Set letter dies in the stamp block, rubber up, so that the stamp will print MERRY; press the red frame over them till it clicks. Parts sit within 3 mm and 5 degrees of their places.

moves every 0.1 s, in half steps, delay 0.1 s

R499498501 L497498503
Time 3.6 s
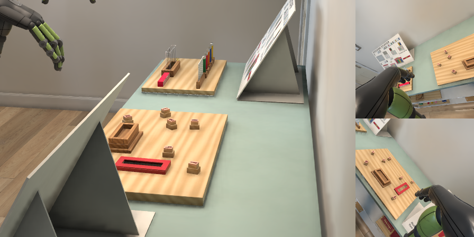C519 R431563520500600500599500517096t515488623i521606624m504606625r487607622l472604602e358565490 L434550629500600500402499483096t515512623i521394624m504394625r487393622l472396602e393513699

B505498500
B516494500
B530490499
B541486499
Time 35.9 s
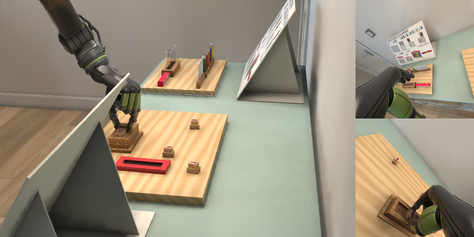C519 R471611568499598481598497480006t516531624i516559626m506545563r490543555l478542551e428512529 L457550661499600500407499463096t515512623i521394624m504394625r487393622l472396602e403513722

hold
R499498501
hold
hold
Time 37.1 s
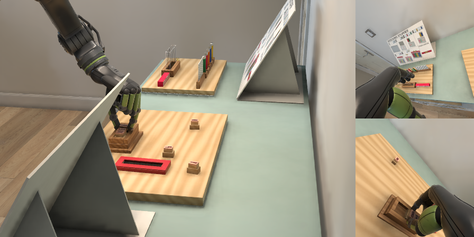C519 R471611568500598481598497480007t516530624i516561626m506545563r490543555l478542551e427512529 L457550661499600500407499463096t515512623i521394624m504394625r487393622l472396602e403513722

R499492501500500500500t499487500i499513499m500499504r500498504l500499501
R496472496507500499500t499486500l501498505
R491454484513502496500t499493500i499507499m500499508r500498507l500499504
R480460451514508495500t500501500m500499507r500500504l500499503e409464471
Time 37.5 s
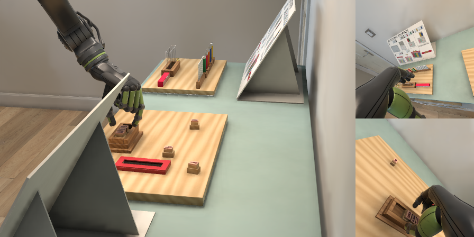C519 R471608567500599484598497480025t515518624i515573625m506544566r490541559l478540554e425511528 L458550661499600499407499463096t515512623i521394624m504394625r487393622l472396602e403513722

R470480416516516497500m500500506r500500504l500500502e398462476
R465496395516520497500t500503500r500500502e396468480
R461504387514522495500r500500502l501500502e403478485
R463510396507520496500m500500501r500500502
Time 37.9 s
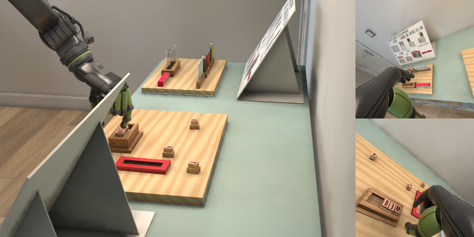C519 R465604549502600496595497468022t515521624i515573625m506543573r490541564l478540557e404504522 L457550661499600499407499463096t515512623i521394624m504394625r487393622l472396602e403513722

R468514413501518499500l500500502
R479522444499512501500r500499501
R487530471499508501500r500499501l500500501
R495524491
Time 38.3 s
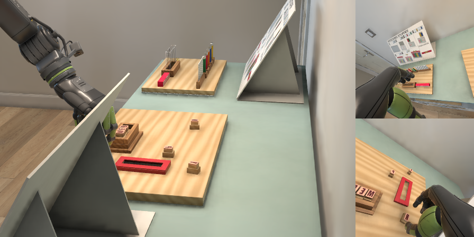C519 R460609534503600499591496458022t515521624i515573625m506543574r490541566l478540559e392503520 L457550661500600500407499463096t515512623i521394624m504394625r487393622l472396602e403513722

hold
R499498501
hold
R499498501t500504500i500496500
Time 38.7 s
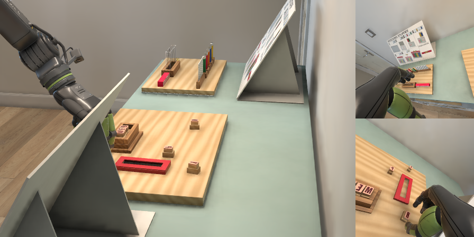C519 R459611533503600499590496457022t515521624i515573625m506543574r490540566l478539559e393506518 L457550661500600500407499463096t515512623i521394624m504394625r487393622l472396602e403513722

R501508501
R503520503t500504500i500496500
R503524503t500504500i500496500
R501520501t500504500i500496500
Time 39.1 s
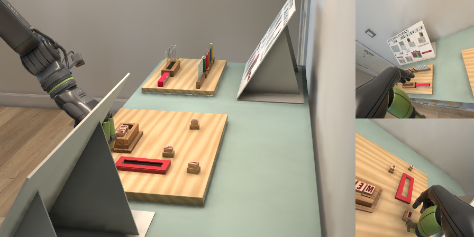C519 R460614533503600499590497457016t515525624i515569625m506543574r490540566l478539559e394508517 L457550661500600500407499463096t515512623i521394624m504394625r487393622l472396602e403513722

R499510501t500504500i500496500
Rt500504500i500496500
Rt500504500i500496500
Rt499504500i500496500
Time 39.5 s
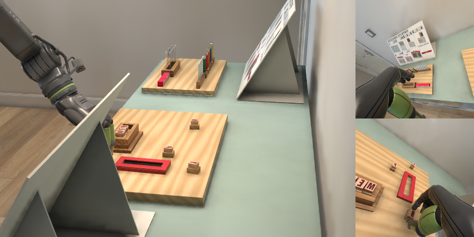C519 R460616533503600499590496457009t516530624i515564625m506543574r490540566l478539559e396511515 L457550661500600500407499463096t515512623i521394624m504394625r487393622l472396602e403513722

Rt499504500i500496500
R500496500t500501500i500499500
R500478500t501504498i501495498m500500499r500500499
R500454503500498500500t501509497i501491497m500500497r500500497l501500498
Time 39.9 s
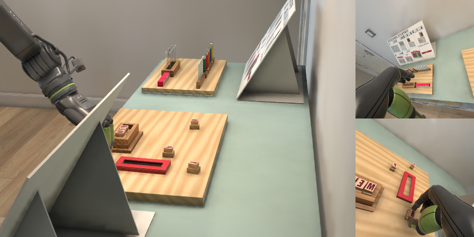C519 R460616533503600499590497457006t515532625i515562626m506543574r490540566l478539559e396511515 L457550661499600500407499463096t515512623i521394624m504394625r487393622l472396602e403513722

R504432523500492500500t501511497i501490497
R510424544500488500500m500500497r500500497l501500497e492434551
R520446573500484500500m500500497r500500497e519458539
R529478598500482500500i502490497m500500497r500500497l500500498e549494515
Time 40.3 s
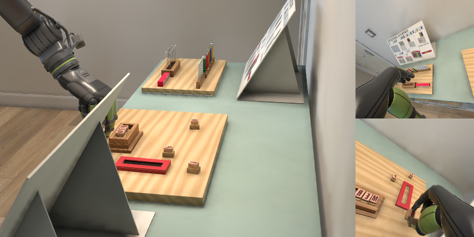C519 R462602539503600498593496462004t515533624i515561625m507544571r490540563l479540556e392500522 L457550661500600500407499463096t515512623i521394624m504394625r487393622l472396602e403513722

R532496608500484500500m500500497r500500497l500500498e567520499
R531500606501484499500e574530498
R527500596501486499500m500500497r500501497l500501498
R523502582501488499500
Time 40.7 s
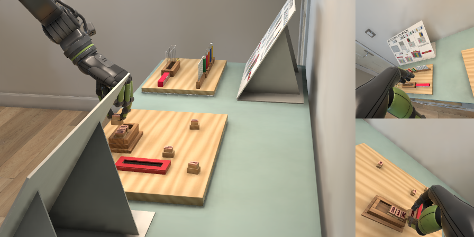C519 R469602561503600499597496474004t515533624i516561625m507544567r490540560l479540554e405502524 L458550661499600500407499463096t515512623i521394624m504394625r487393622l472396602e403513722

R515512559501492499500t501510497m500500497r500501498l500501498
R508520536501494499500
R503514516m500501498r500501499l500501498
R500504506
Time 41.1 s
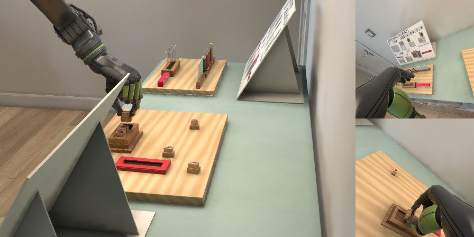C519 R472605572503600499598497480004t515533624i516561625m507544564r490541557l478541552e417509524 L458550661499600500407499463096t515512623i521394624m504394625r487393622l472396602e403513722

hold
Rt502510497r499501499
hold
R496500501500502500500
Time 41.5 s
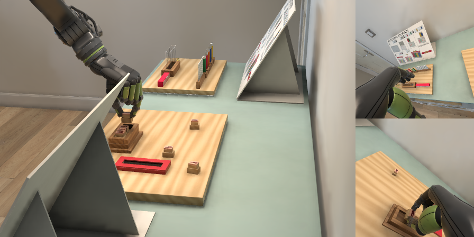C519 R472605572504600499598496480005t516533624i516561625m507545563r490542556l478542551e418511524 L457550661500600500407499463096t515512623i521394624m504394625r487393622l472396602e403513722

R493502501500504500500
R493504501500504500500
R496506501
R499506501
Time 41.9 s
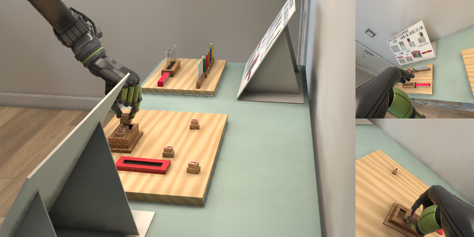C519 R471606572503600499597497478005t516533624i516561625m507545563r490542556l478542551e419512523 L458550661499600500407499463096t515512623i521394624m504394625r487393622l472396602e403513722

R499506501
R499506501
R497508500e507504502
R497508500e507504502
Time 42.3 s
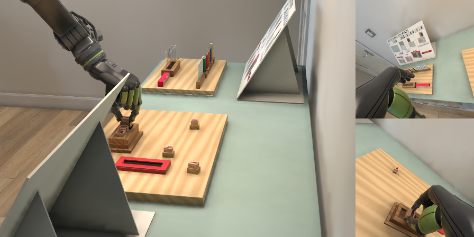C519 R471608572503600499597496478005t516533624i516561625m507545563r490542556l478542551e420514523 L458550661499600500407499463096t515512623i521394624m504394625r487393622l472396602e403513722

R499506501
R499506501
R497506500
R496506498
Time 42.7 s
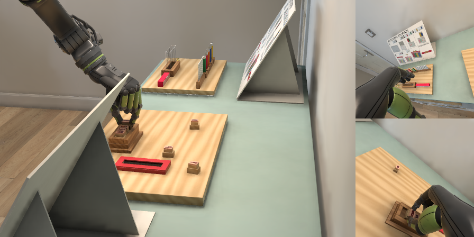C519 R471610572503600499597496478005t516533624i516561625m507545563r490542556l478542551e422515523 L458550661499600500407499463096t515512623i521394624m504394625r487393622l472396602e403513722

R497506500
hold
hold
hold
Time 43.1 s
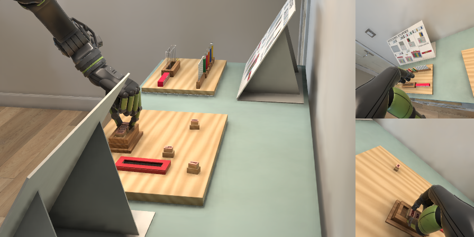C519 R471611572503600499597496478005t516533624i516561625m507545563r490542556l478542551e422516522 L457550661499600500407499463096t515512623i521394624m504394625r487393622l472396602e403513722

hold
Rt501508498i501492498
R499500501501500499500t500503499i500497499
R499500501500500500500t500499500i500501500
Rt500497500i500503500
R497498503t500495500i500504500
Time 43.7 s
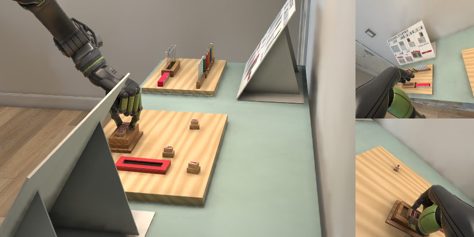C519 R471611572503600500597497478006t516533624i516563625m507545563r490542556l478542551e422517522 L457550661499600500407499463096t515512623i521394624m504394625r487393622l472396602e403513722

R496494501t500488501i500510500m500499504r500498503l500499501
R499474499t500486501i500508500m500498507r500498506l501498505
R505454493500502500500t499491500i499505500m500498507r500498506l500499504
R527454467500506500500t499498500m499500506r500500503l501499506
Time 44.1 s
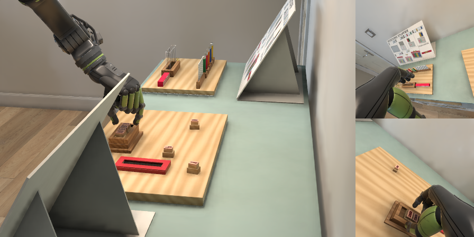C519 R472607571503600500597497477023t515520625i516572625m507543570r490540561l478540554e419512523 L458550661499600500407499463096t515512623i521394624m504394625r487393622l472396602e403513722

R551470438500508500500m499501504r500500502e472464511
R569488419499510499500r500500502l501499504e487480509
R574498412499512499500t500501500r500500502l500500502e503496506
R576504411500512500500m500500501r500500502l500500501
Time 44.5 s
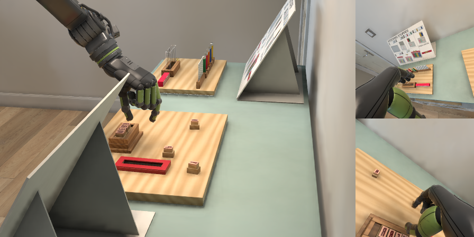C519 R483604558503600499596497471023t515520625i515573625m506543573r490540564l479539559e415507525 L457550661499600500407499463096t515512623i521394624m504394625r487393622l472396602e403513722

R574502412500510500500r500500502
R573504413499510499500e529512509
R570502416499510499500e535514512
R562508425499510499500e535520509
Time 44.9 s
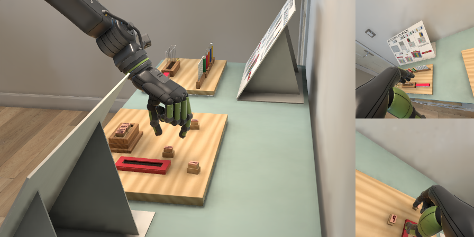C519 R500605539503600499593497464022t515521625i515573625m506543574r490540566l479539559e420508526 L458550661499600500407499463096t515512623i521394624m504394625r487393622l472396602e403513722

R550516439499510499500
R529526463
R511532485499504499500
R502520496
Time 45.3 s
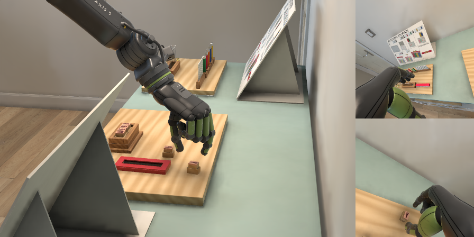C519 R509610528503600499591497459022t515521624i515573625m506543574r490540566l479539559e426513527 L458550661499600500407499463096t515512623i521394624m504394625r487393622l472396602e403513722

R497506500
hold
R497498503500500500500
hold
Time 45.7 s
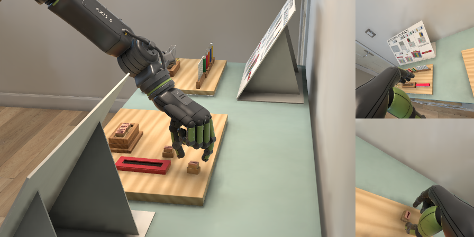C519 R509612527503600498591496458022t515521624i515573625m506543574r490540566l479539559e427516526 L457550661500600500407499463096t515512623i521394624m504394625r487393622l472396602e403513722

hold
R500506503t500505500i500495500
R501514504
R500518503t500505500i500494500
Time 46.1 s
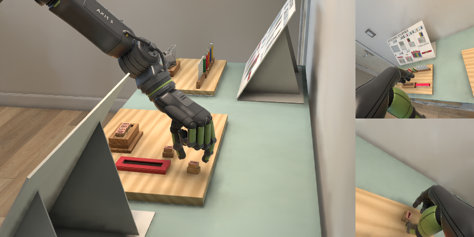C519 R510614528503600499591497458017t515524625i515570626m506543574r490540566l479539559e428518525 L457550661499600500407499463096t515512623i521394624m504394625r487393622l472396602e403513722

R499514501t500505500i500494500
R497508500t500504500i500494500
Rt500505500i500494500
Rt500504500i501494500
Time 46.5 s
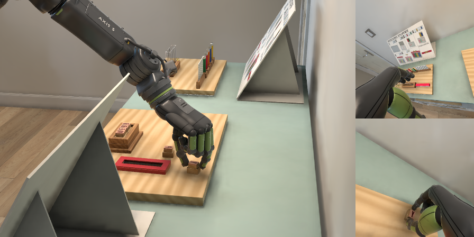C519 R510616528503600499591497458010t515529625i515564626m506543574r490540566l479539559e429520525 L458550661499600500407499463096t515512623i521394624m504394625r487393622l472396602e403513722

Rt500504500i501494500
Rt500501499i500497499
R499492501t500506498i500494498m500500499r500500499
R499470501t501511497i501490497m500500497r500500497l501500497
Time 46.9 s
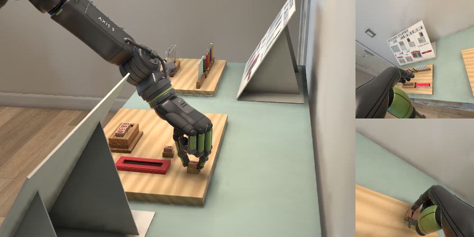C519 R510616528503600499591497458006t515530624i515560626m506543574r490540566l479539559e428520525 L458550661499600500407499463096t515512623i521394624m504394625r487393622l472396602e403513722

R495446507500498500500t501513496i502489496e490454519
R477430529500492500500t501512497m500500497r500500497e478438523
R457428554500490500500t501512497i502488496m500500497r500500497l501500498e464436519
R439452576500488500500m500500497l501500498e460454506
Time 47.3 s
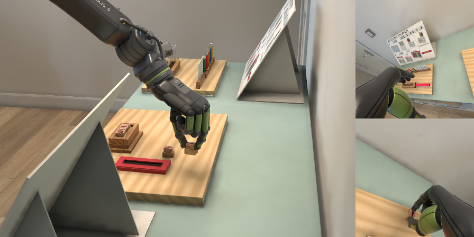C519 R508605531503600499592496461005t515532624i516560625m506544571r490540562l479539556e426512528 L458550661499600500407499463096t515512623i521394624m504394625r487393622l472396602e403513722

R427482592500488500500m500500497r500500497l500500498e466476495
R422498602501488501500m500500497r500501497l500500498
R421500603501488501500
R424500601500488500500m500500497r500501498l500501498e492500497
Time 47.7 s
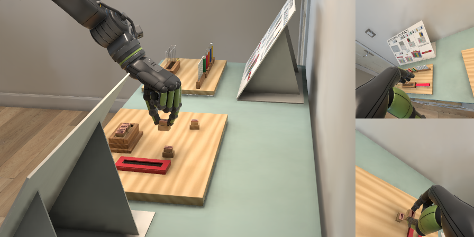C519 R490601554504600499595496470005t515532624i516559626m506544567r490540559l479539554e417505527 L458550661499600500407499463096t515512623i521394624m504394625r487393622l472396602e403513722

R425500599500488500500e503500503
R430500590501488501500e511502506
R439502576501490501500m500501498r500501499l500501499
R457514554
